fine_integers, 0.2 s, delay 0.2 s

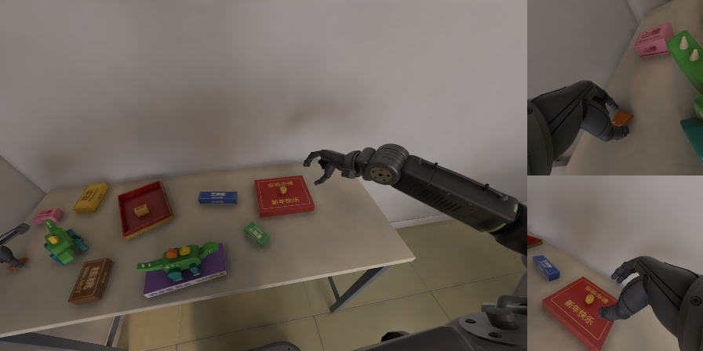R 513 -250 188, 21 42 -88, 95 12 29, 53, tips 12 6 105, 20 72 106, 6 72 105, -8 34 55, -18 33 50. L 508 637 18, -3 2 -100, -55 -83 0, 20, tips 13 -16 104, 13 -62 105, 5 -36 62, -8 -34 56, -18 -33 50. Base. Camera 133 -17 586, 70 -15 -70, -21 -98 0
51288,-25039,18797,-18852,-22632,-7199,5286,1246,648,10452,1961,7192,10553,583,7196,10508,-847,3370,5526,-1774,3255,4969,50813,63711,1797,-29996,9078,567,2034,1262,-1623,10443,1308,-6203,10525,488,-3632,6187,-806,-3365,5559,-1830,-3316,5027,0,0,0

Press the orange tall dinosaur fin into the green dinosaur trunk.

51287,-25041,18790,-18848,-22625,-7207,5250,1247,630,10453,1962,7178,10554,583,7179,10506,-850,3368,5535,-1821,3264,4894,50802,63705,1036,-29973,9075,566,1991,1254,-1632,10443,1310,-6167,10523,483,-3642,6168,-884,-3347,5553,-1818,-3307,4969,2,-5,-3
